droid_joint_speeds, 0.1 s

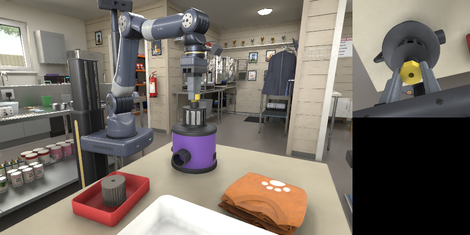R joints 22 29 64 0 87 166, 509 -181 238, 0 0 -100, -14 -99 0, 32. Torso joints 463. Base. Camera 690 -787 299, -37 91 -21, 93 37 -1

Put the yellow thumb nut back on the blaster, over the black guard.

[0.00, 0.00, 0.00, 0.00, 0.00, 0.00, 1.00, 0.000, 0.000, 0.000, 0.00]
